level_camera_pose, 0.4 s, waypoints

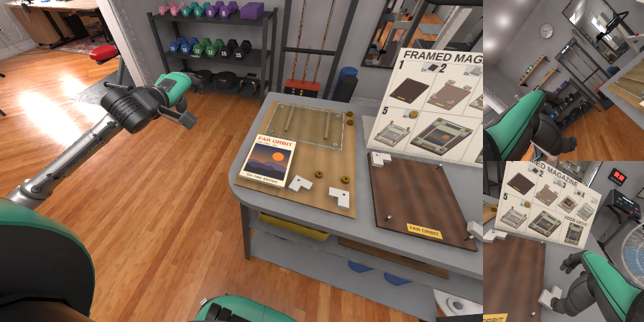R 551 406 185, -10 97 22, 65 -10 75, 56, tips 15 11 124, 24 82 125, 6 83 125, -10 40 66, -21 39 60. L -146 298 481, 8 82 57, -32 56 -76, 57, tips 15 -11 124, 24 -83 125, 6 -83 126, -10 -40 66, -22 -39 60. Base. Head 19 42. Camera 1296, -3 75 66, 100 4 0
R638601296490597522565490575056t500500500i500500500m500500500r500500500l500500500 L464574370508582557468556424057t500500500i500500500m500500500r500500500l500500500 B500500500 E500500

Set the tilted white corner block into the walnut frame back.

R641609294483597516568500573057r500501500l501500500 L464571367510574566478567429057m500499500l500499500 B500500501 E500499
